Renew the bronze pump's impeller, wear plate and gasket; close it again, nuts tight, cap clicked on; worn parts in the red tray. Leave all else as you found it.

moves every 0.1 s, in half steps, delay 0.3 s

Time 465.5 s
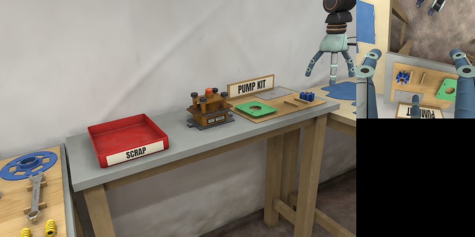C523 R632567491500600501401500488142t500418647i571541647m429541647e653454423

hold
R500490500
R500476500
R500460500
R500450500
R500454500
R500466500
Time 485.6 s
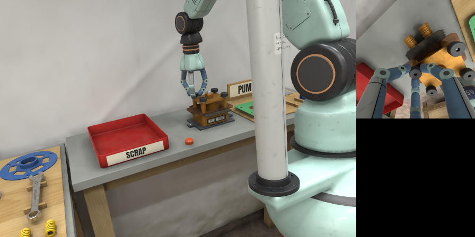C523 R509573494500600500577500436023t500481647i516509647m482510647e549458438

R500498500500380502500t500515493i481488488m521489488
R500498500500382500500t500517491i479487486m523488486
R500498500500380500500t500519490i477486484m525487484
R500498500500380502500i477487485
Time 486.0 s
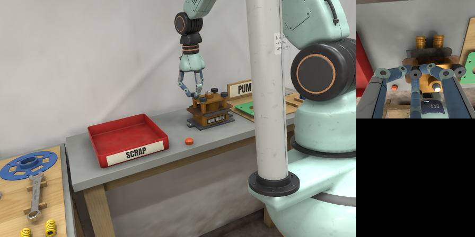C523 R509573494500600500600500495020t500482646i515509646m484509647e549458438

R500498500500380502500
R500498500500382500500m524486485
R500498502500380500500
R500498502498380502500
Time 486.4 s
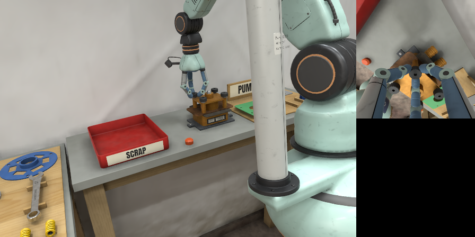C523 R509573494500600501566500575019t500482646i515508646m484509646e549458438

R502498500498382502500
R502498502500380500500
R500498502500380500500
R500498500500378502500
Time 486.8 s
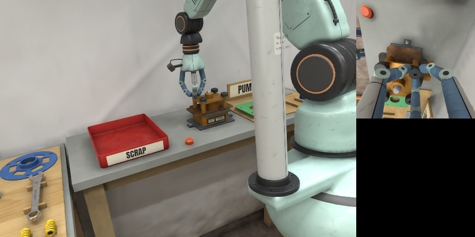C523 R509573494500600500484500599019t500482646i515508646m484509646e549458438

R500498502500382502500
R500498502500382500500
R500498502500380500500i475488484m522486485
R500498502500380502500
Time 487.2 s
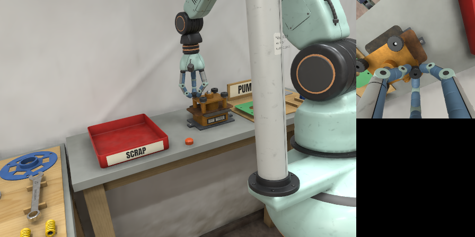C523 R509573494499600500412500548019t500482646i516508646m485509646e549458438

R500498502500380502500
R500498502500380500500
R500498502500382500500
R500498502500380502500
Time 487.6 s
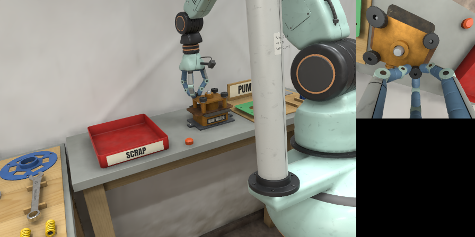C523 R509573494500600500408499462019t500482646i516508646m485509646e549458438

R500498502500380502500
R500498502500388502500
R500498502500402500500
R500498500500432500500
